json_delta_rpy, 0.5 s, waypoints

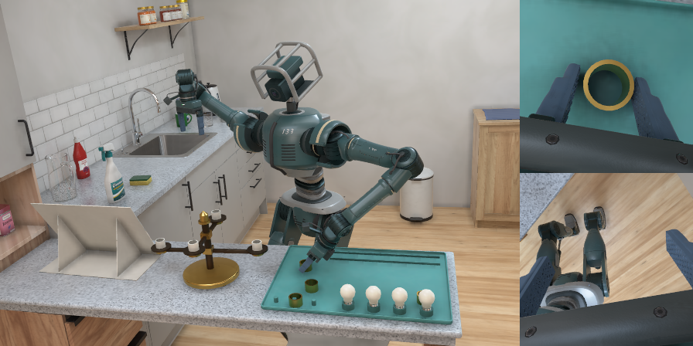R 330 -262 437, 0 0 -100, 0 -100 0, 110. L 325 299 21, 22 -58 -79, -93 -36 0, 51. Base. Camera 1530 1430 920, -64 -70 -32, -72 69 -9

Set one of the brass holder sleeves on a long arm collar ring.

{"right": {"position": {"x": 0.3, "y": 0.0, "z": -0.2}, "rotation": {"roll": 0.0, "pitch": 0.1, "yaw": 0.0}}, "left": {"position": {"x": -1.3, "y": -3.2, "z": 5.3}, "rotation": {"roll": -0.7, "pitch": 0.0, "yaw": -0.5}, "grip": 0.29}, "base": {"forward": 0.0, "left": 0.5, "turn_left": 0.0}}
